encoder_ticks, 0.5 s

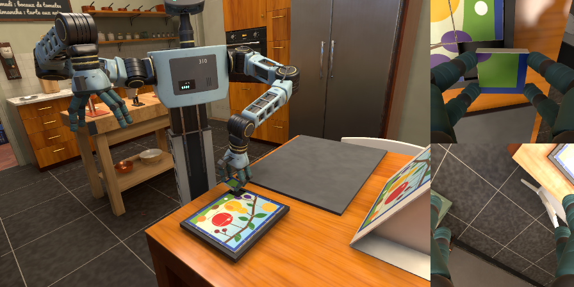R joints 125 69 -109 98 -75 102 144, 451 -362 366, 0 0 -100, 43 91 0, 112, tips 19 -66 131, 19 66 131, -19 66 131, -19 -66 131. L joints 76 18 -102 85 -90 72 -89, 413 11 65, -20 -9 -98, -89 -41 22, 45, tips 19 30 131, 19 -31 131, -19 -31 131, -19 30 131. Torso joints 743. Base. Camera 1146 -302 526, -88 31 -36, 36 93 -9
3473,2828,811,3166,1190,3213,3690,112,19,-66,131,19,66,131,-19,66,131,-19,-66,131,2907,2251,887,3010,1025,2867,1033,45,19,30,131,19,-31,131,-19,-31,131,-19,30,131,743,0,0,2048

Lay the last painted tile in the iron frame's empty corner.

3473,2828,811,3166,1190,3213,3690,112,19,-66,131,19,66,131,-19,66,131,-19,-66,131,2885,2242,875,2990,1007,2841,1038,30,19,23,129,19,-18,128,-19,-18,128,-19,17,128,743,0,0,2048
